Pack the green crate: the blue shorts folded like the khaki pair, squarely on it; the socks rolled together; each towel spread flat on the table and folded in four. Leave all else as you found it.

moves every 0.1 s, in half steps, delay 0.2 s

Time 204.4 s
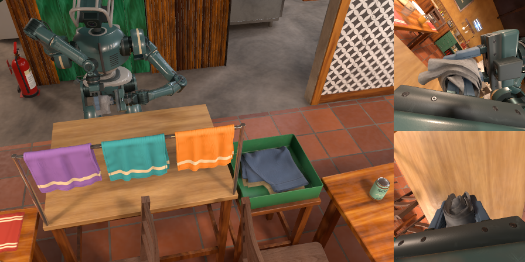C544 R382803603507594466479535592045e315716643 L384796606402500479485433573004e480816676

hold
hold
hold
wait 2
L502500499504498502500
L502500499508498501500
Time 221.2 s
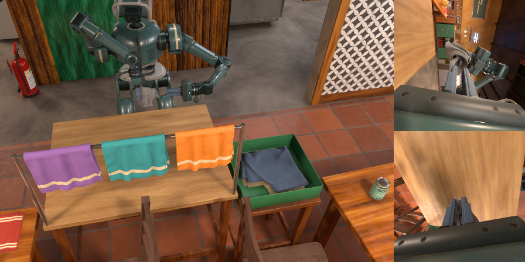C544 R435803621507594466481534592010e370716662 L470796631402500480497401517012e550807713

B498523499
B498520499
B498515499
B499511499
B500506500
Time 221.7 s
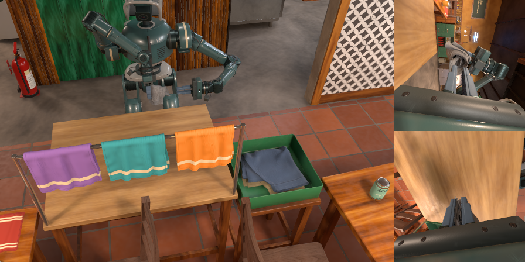C544 R447803625507594466481534592010e380716666 L482796635402500480497401517012e561807716

hold
B500502500
B500504500
B500507500
B500510500
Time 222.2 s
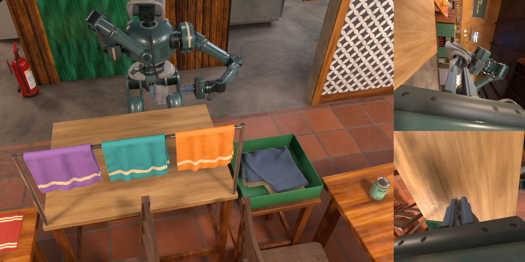C544 R449803625507594466482534592010e382716666 L484796635402500480497401517012e564807716

B500513499
B500515499
B500518500
B500520500
B500522500
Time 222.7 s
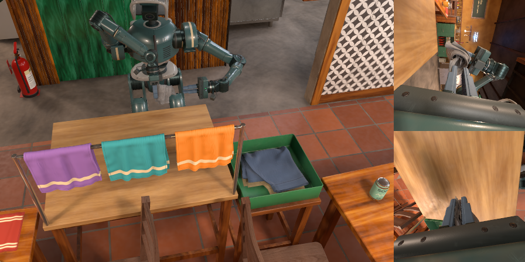C544 R455803627507594466482534592010e389716668 L490796637402500480497401517012e570807718

B501524500
B501527500
B501529499
B500531499
B500532499
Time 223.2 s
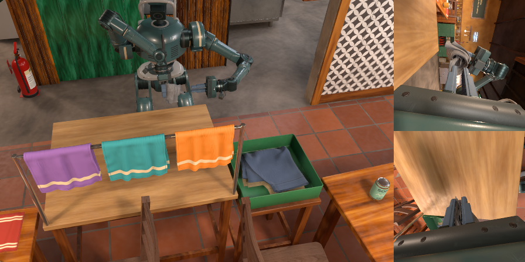C544 R467803629507594466482534592010e402716670 L503796639402500480497401517012e583807720

B501534500
B501536500
B501537499
B501538499
B501539499
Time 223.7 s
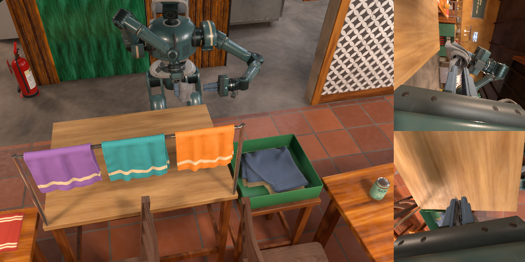C544 R484803632507594466482534592010e419716674 L520796642402500481497401517012e601807723

B501540500
B500541500
B500541499
B501542499
B501542499
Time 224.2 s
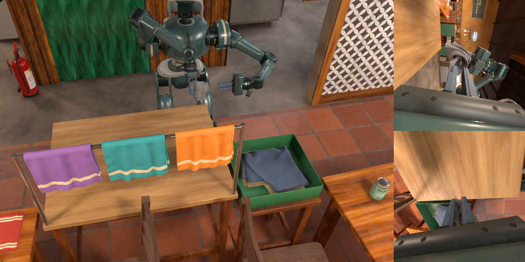C544 R504803636507594466482534592010e440716678 L540796646402500481497401517012e621807727

B501542500
B501541499
B501541499
B501541499
B501540500
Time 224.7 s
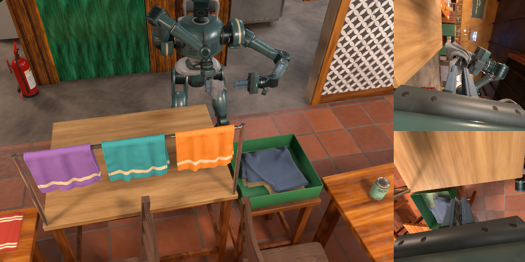C544 R525803640507594466482534592010e461716682 L561796650402500481497401517012e643807730

B501539500
B500538499
B500537499
B501536499
B501534500
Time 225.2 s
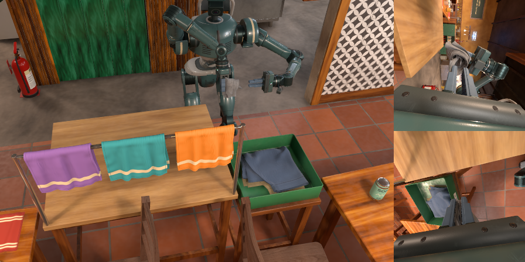C544 R545803644507594466482534592010e481716686 L581796653402500481497401517012e663807734

B501532500
B500530500
B500529499
B500527499
B501524500
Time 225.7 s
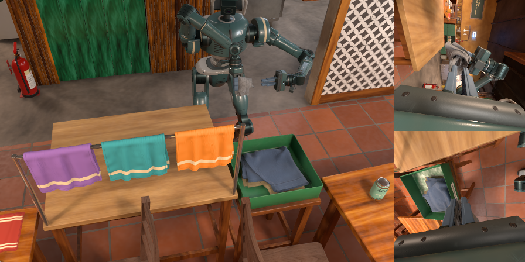C544 R562803647507594466483534592010e497716689 L598796656402500481497401517012e679807737

B501522500
B501519500
B500517499
B500515500
B500512500
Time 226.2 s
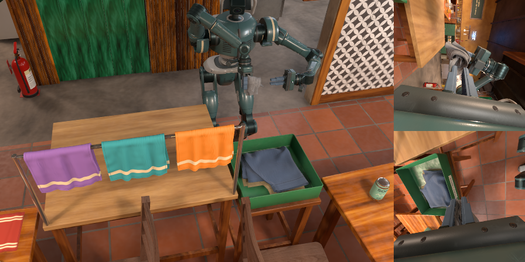C544 R573803649507594466483534592010e508716691 L609796658402500482497401517012e690807738

B500509500
B500507500
hold
hold
B501500500
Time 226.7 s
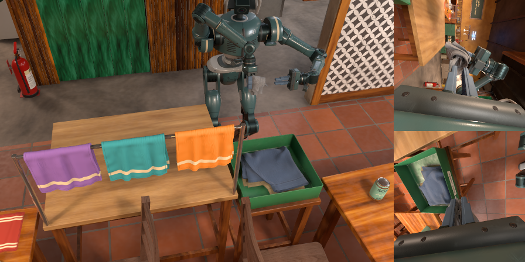C544 R578803650507594466483534592010e513716691 L614796659402500482497401517012e694807739

B503500500
B505501500
B506501500
B507501500
B508501500
